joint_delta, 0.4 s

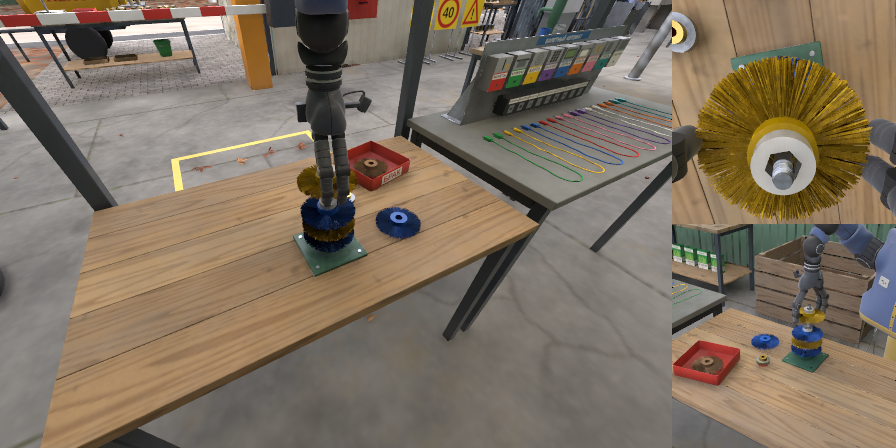R joints 134 21 -114 115 -67 34 -8, 629 -5 220, 0 0 -100, -98 -18 0, 119, tips 0 -72 177, 15 70 178, -15 70 178. Torso joints 464. Camera 138 -6 536, 73 -3 -68, -4 -100 0

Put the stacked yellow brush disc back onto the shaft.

R468499489518519455517486t500525501i500480501m500480501
